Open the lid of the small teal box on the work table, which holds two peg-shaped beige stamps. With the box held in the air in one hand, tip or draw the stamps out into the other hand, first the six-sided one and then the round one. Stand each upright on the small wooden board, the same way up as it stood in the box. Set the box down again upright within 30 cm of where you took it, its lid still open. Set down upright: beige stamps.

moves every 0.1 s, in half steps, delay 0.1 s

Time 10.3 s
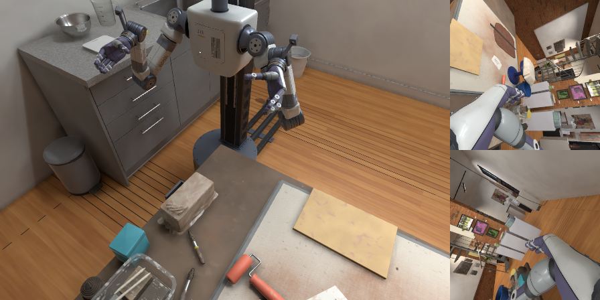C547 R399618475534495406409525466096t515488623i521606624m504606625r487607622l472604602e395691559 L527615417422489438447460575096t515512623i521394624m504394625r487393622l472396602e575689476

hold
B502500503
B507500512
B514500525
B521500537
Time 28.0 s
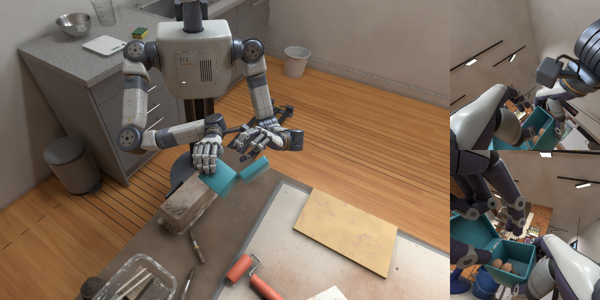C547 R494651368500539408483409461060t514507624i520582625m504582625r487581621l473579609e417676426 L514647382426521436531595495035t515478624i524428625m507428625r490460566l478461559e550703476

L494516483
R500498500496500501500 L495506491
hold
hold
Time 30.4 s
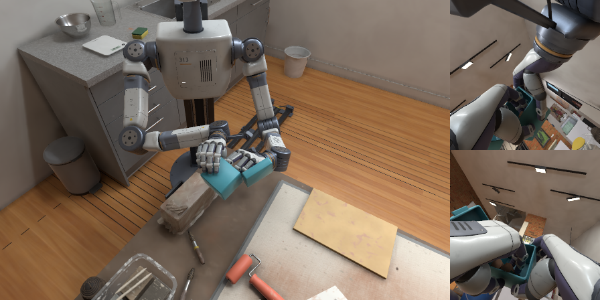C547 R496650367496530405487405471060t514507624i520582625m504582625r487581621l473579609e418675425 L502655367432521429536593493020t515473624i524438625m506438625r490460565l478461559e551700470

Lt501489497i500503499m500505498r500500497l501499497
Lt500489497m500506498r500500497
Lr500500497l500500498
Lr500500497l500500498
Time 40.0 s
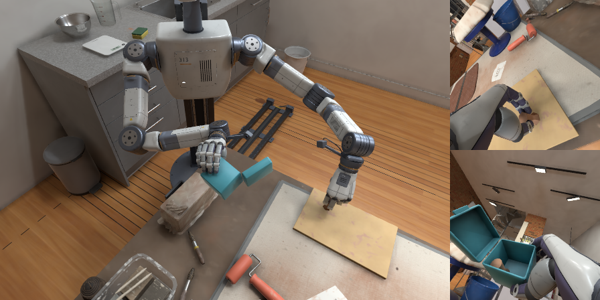C547 R495650367496530405487405471060t516507624i520581626m504581625r487581621l473579609e418675425 L593698375510599508548488587012t515468624i523443623m506439625r490457556l478458551e596659471

hold
hold
hold
Rt502546489i500475495m500486497r501492499 Lt500493498m500506498
L501500502t500497499m500503499
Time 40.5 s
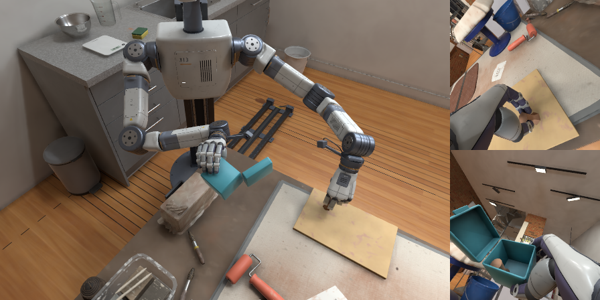C547 R496650367496530405487405470060t515507624i520581626m504581625r487581621l473579609e419675425 L593698375509599508548488587012t515468624i523443623m507439625r490457556l478458551e596659471

Lt500501500i500499500m500499500
Lt500503500i500497500m500497500
Lt500504500i500495500m500495500
Lt500509500i500489501m500490500r500502504l500501503
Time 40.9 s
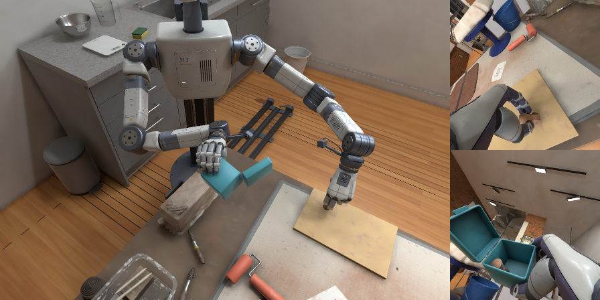C547 R496650367496530405487405471060t515507624i521581626m504581625r487581621l473579609e419675425 L593698375509599508548489587016t515470624i523441623m507437625r490457556l478458551e596659471

Li500490501m500492500r500501504
Lt500505500i500493501r500502507l501502506
Li500497501r500500504l501501503
Lr500499503l500500503
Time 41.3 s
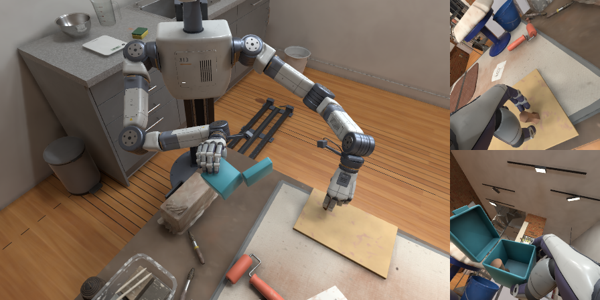C547 R496650367496530405487405470060t515507624i521581626m504581625r487581621l473579609e419675425 L593698376509599508548488587034t515478624i523430625m507428625r490459562l478460556e596659471

L500498500i500499500r500500502l500500502
Rt501546489 L500492500r500500502
L500484500
L498466501r500501501l501500501
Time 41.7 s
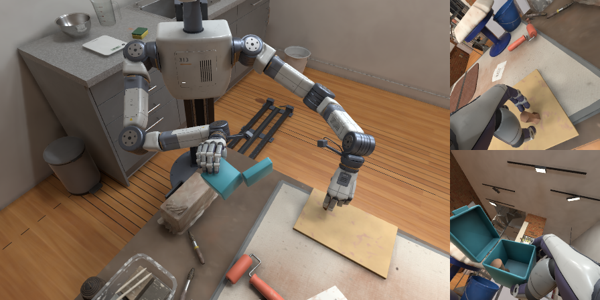C547 R496650367496530405487405470060t515507624i521581626m504581625r487581621l473579609e419675425 L593697375509599508548489587035t515479624i523429625m507428625r490459564l478460558e596659471

L496450501
L483432506489502504500r500501501l501501501
L464424513477506508500
L442428522462512513500
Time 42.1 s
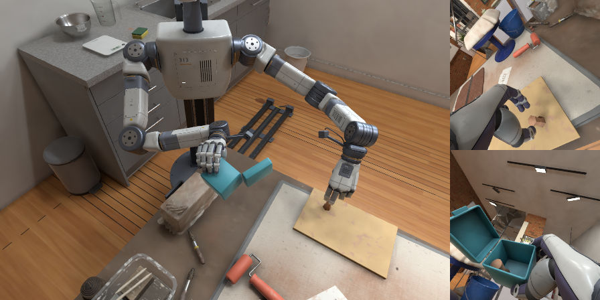C547 R496650367496530405487405470060t515507624i521581626m504581625r487581621l473579609e419675425 L591685376508600503549494587035t515479624i523429625m507428625r490460566l479461559e598657471

L423436529453516516500
L410442533446518521500
L404442534441518525500
L399442533439518526500
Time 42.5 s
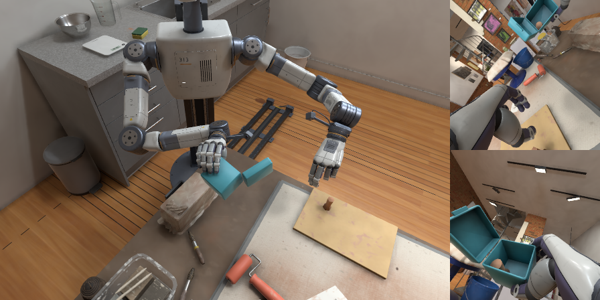C547 R496650367496530405487405471060t515507624i521581626m504581625r487581621l473579609e418675425 L574672380495595469557529577035t515478624i523428625m507428625r490460566l479461559e603659486

L399442533438520524500
L402446530440520523500
L408450528442518522500
L407450526440518523500
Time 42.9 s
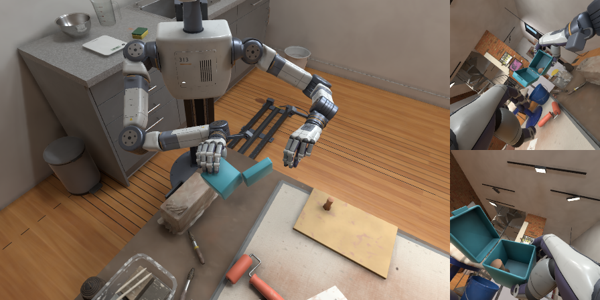C547 R496650367496530405487405471060t515507624i521581626m504581625r487581621l473579609e418675425 L552659386474571434558566548035t515478624i523428625m507428625r490460566l479461559e603667500

L405448527440518523500
L411456518444516522500
L419466505453514518500
L433486477469510513500
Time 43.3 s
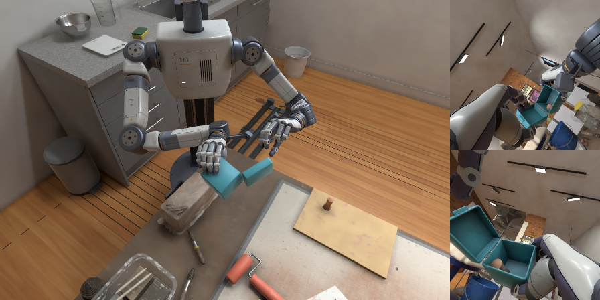C547 R496650367496530405487405470060t515507624i521581626m504581625r487581621l473579609e419675425 L533648390457535417550586510035t515478624i523428625m507428625r490460566l479461559e587689500

L441504453481506507500e427540443
L452518441492502503500
L462524439
L471520449
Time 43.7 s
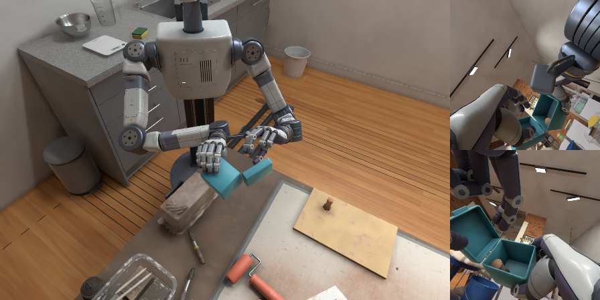C547 R496650367496530405487405470060t515507624i521581626m504581625r487581621l473579609e419675425 L521648380452523415546589498035t515478624i523428625m507428625r490460566l479461559e570699489

L481514462
L489508481
hold
hold
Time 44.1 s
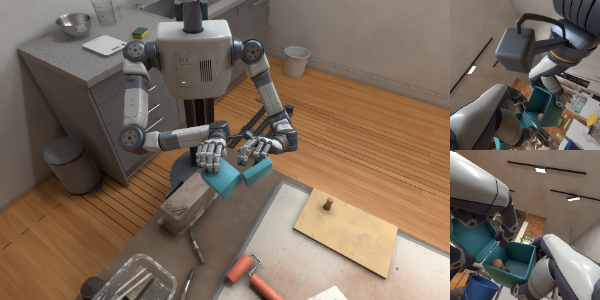C547 R496650367496530405487405470060t515507624i521581626m504581625r487581621l473579609e419675425 L517651373452523415546589498035t515478624i523428625m507428625r490460566l479461559e565700482

hold
hold
L494504494t500498500
L485508486500502500500t501493499i500502500m499502500r500500499l500500499
L478510478t500498500i500500501m499501500r500500501l500499500
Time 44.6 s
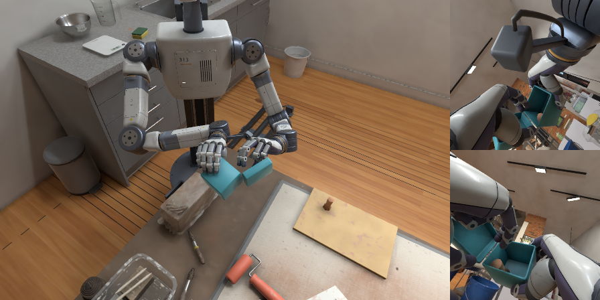C547 R496650367496530405487405471060t515507624i521581626m504581625r487581621l473579609e419675425 L517651373452523415546589498034t515477624i523429625m507428625r490460566l479461559e564700482

L474512473t500501500r500500501l500500501
L470514470l500500501
L469514471t500501500i500501499
L472512476t500496500i500504499m500501500r500500499l500500499
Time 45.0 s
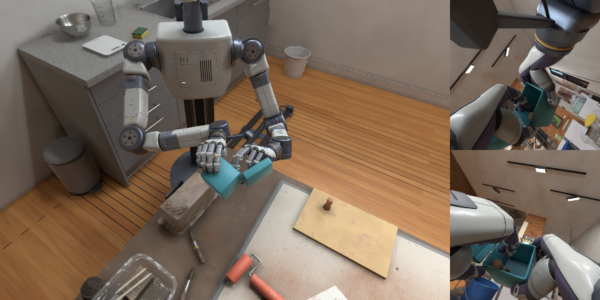C547 R496650367496530405487405470060t515507624i521581626m504581625r487581621l473579609e419675425 L511654367452523416546589497033t515477624i523428626m506429625r490460566l478461560e559701477

L479510482t500499500i500502500m501502500
L487506488498500501500t500497500i500502500m500501500
L494504494t500493498i500504499m500504499r500500497l501500498
Lt500501500i501500500m500501500r500500501l501500501
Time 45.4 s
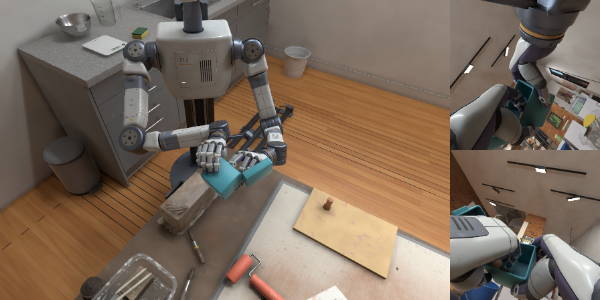C547 R496650367496530405487405471060t515507624i521581626m504581625r487581621l473579609e419675425 L507656363451522415546589497028t515474624i523432625m506431625r490460565l478461559e554701474

L500500500r500500501
Li500504501m500504501
Lt500500501i500501500m500500501
L499500498t500494499i499502499m500502499r500500499l500500499
Lt500490500i500506500m500505500r500500501l500500499
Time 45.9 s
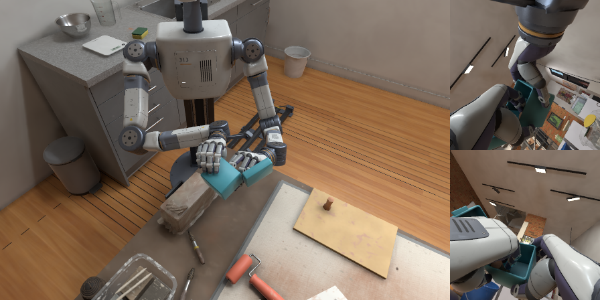C547 R496650367496530405487405470060t515507624i521581626m503581625r487581621l473579609e419675425 L507656363451522415546589497026t515475624i524435626m506434625r490460566l479461560e554701474

Lt500499500i500504500m500505500r500500501l501500500
Lt500501500i500504500m500499500l500500501
Lt500495499i500501500m500502499r500500499
Lt500489498i499502500m500504499r500500498l500500499
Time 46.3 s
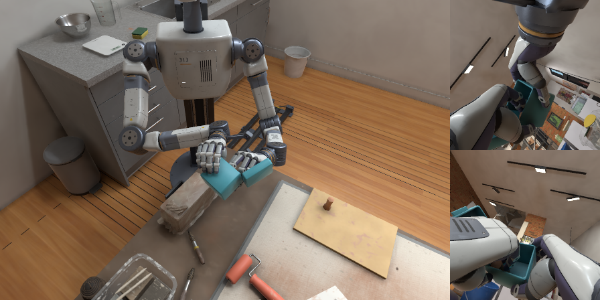C547 R496650367496530405487405471060t515507624i521581626m503581625r487581621l473579609e419675425 L507656363451522415546589497022t515474625i524438625m506435626r490460567l479461560e554701474

Lt501486497i499504499m500506498r500500497l501500497
Li499505498m500506498r500500497
Lt500488497r500500497l501500497
Lr500500497
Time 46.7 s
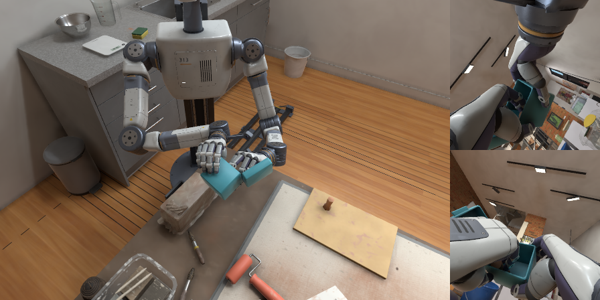C547 R496650367496530405487405471060t515507624i521581626m503581625r487581621l473579609e419675425 L507656363451522415546589497019t516472625i523439625m506435626r490460564l479461557e554701474

Lr500500497l500500498
Lr500500497l500500498
Lr500500497l500500498
Lr500499497l500499498
